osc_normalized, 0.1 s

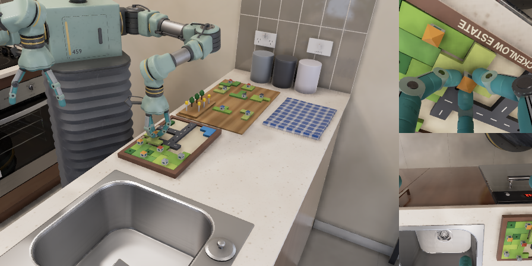R 424 -224 233, 0 0 -100, 0 100 0, 142, tips 0 -82 147, 71 41 147, -71 41 147. L 474 117 48, 0 0 -100, -100 -3 0, 14, tips 0 17 146, 12 -7 145, -13 -7 145. Base. Camera 1512 -333 694, -74 45 -49, 50 87 5

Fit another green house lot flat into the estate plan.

[0.000, 0.000, 0.000, 0.000, 0.000, 0.000, -1.00, 0.000, 0.000, 0.000, 0.000, 0.000, 0.000, 0.000, 0.000, 0.000, 0.002, 0.004, -0.007, -0.008, 0.005, -0.007, 1.00, 0.000, 0.000, 0.000, 0.000, 0.000, 0.000, 0.000, 0.000, 0.000, 0.000, 0.000, 0.000]
